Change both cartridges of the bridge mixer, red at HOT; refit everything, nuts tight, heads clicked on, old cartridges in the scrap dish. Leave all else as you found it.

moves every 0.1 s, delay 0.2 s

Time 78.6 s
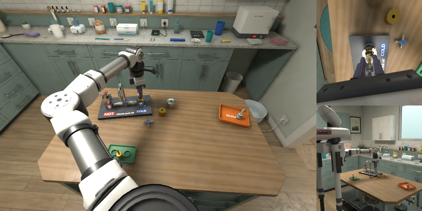C546 R475629396500600500533500406022e437571313 E496546

R500502500
hold
hold
R500501500500500500514
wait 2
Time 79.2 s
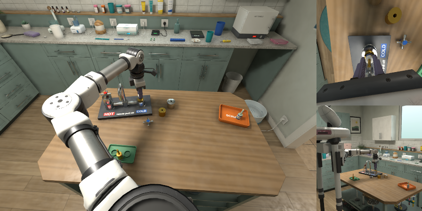C546 R475630396500600500533500406022e437572313 E496546

hold
hold
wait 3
R500486500
R501473500500500500519e502490501
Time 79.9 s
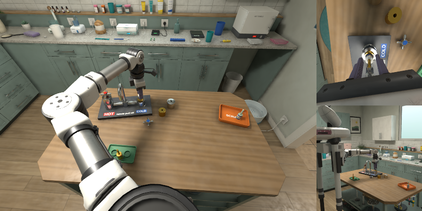C546 R475631396500600500533500406036e437572313 E496546

R505470497
R512477493
R523489488
R534500483
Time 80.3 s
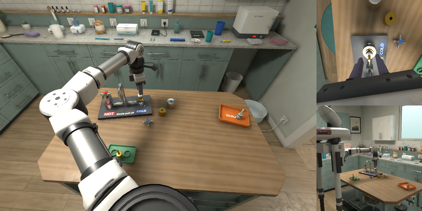C546 R476622396500600500533500406036e437568313 E496546

R539510481
R539518481
R536525481
R533529483
